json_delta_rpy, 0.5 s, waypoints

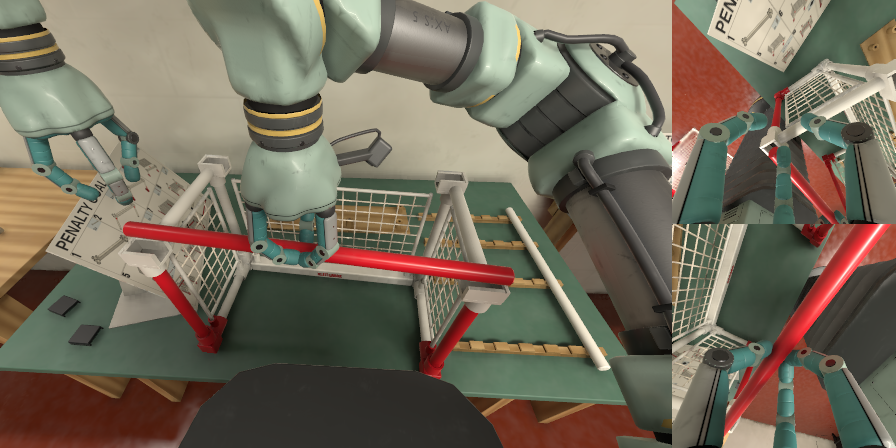R 319 58 360, -1 0 -100, -100 8 1, 12, tips 0 -23 146, 4 7 144, -7 7 142. L 404 331 384, 0 0 -100, 99 -16 0, 44, tips 0 30 147, 26 -15 147, -26 -15 147. Base. Head 3 44. Camera 107 7 616, 72 4 -70, 5 -100 0

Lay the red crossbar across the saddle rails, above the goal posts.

{"right": {"position": {"x": -0.5, "y": -2.0, "z": -4.4}, "rotation": {"roll": 0.4, "pitch": 0.1, "yaw": 2.5}, "grip": 0.00, "thumb": {"thumb_x": 0.0, "thumb_y": 23.5, "thumb_z": -11.6}, "index": {"index_x": -19.6, "index_y": -17.0, "index_z": -17.9}, "middle": {"middle_x": 17.6, "middle_y": -12.8, "middle_z": -14.5}}, "left": {"position": {"x": -0.1, "y": 0.1, "z": 0.0}, "thumb": {"thumb_x": 0.0, "thumb_y": 0.4, "thumb_z": 0.2}, "index": {"index_x": -0.4, "index_y": -0.1, "index_z": -0.6}, "middle": {"middle_x": 0.1, "middle_y": 0.0, "middle_z": 0.1}}}
